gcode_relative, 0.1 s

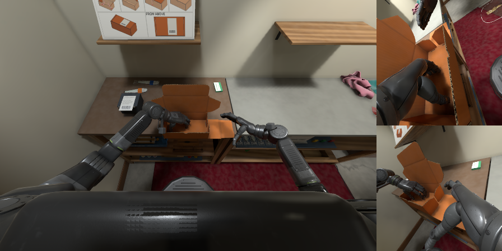R 379 -191 846, -17 86 -47, 97 22 6, 96, tips 15 -37 106, 21 129 107, 4 131 108, -12 131 105, -31 125 83. L 428 52 777, 1 -1 -100, -29 96 -1, 77, tips 15 0 125, 21 -88 126, 4 -96 125, -13 -97 122, -28 -97 106. Base. Head 0 58. Camera 62 -1 1412, 52 0 -85, 0 -100 0

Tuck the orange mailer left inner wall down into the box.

T1 G91 G1 X0.4 Y-1.1 Z2.0
T2 G91 G1 X0.0 Y0.0 Z0.0 A0.0 B0.0 C0.0 S81.5
